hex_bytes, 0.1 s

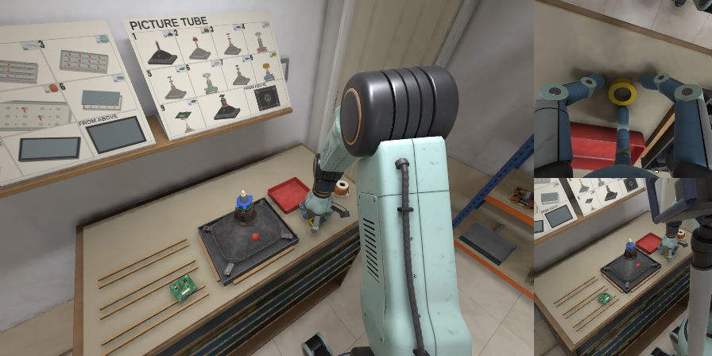R 171 638 479, 0 100 0, -96 0 -29, 55, tips 0 -36 146, 30 18 146, -31 18 146. Base. Camera 662, 0 67 74, 100 0 0

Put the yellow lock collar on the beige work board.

800800800800800800B74800800800800800800800800800800800800
